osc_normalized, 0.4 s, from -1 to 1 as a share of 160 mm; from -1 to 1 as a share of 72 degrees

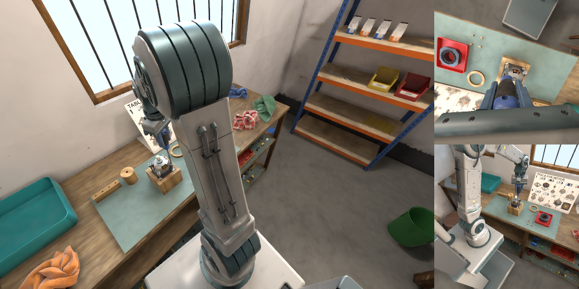R 481 -47 293, -1 -1 -100, -49 87 0, 31. Base. Camera -15 99 781, 53 -43 -73, -63 -77 0

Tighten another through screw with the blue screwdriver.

[0.000, 0.008, 0.000, -0.004, 0.002, -0.635, 0.61, 0.000, 0.000, 0.000]
